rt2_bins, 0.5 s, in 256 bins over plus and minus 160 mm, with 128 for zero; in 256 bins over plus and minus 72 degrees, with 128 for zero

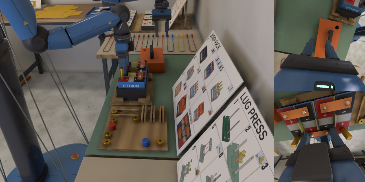R 451 -47 111, 0 0 -100, -10 -100 0, 71. L 636 218 161, -2 -41 -91, -100 4 0, 40. Base. Camera 513 -1028 570, -1 86 -51, 100 -1 -4

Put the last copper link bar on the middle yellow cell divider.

0 128 128 129 128 128 128 22 128 128 128 128 128 128 145 128 128 128
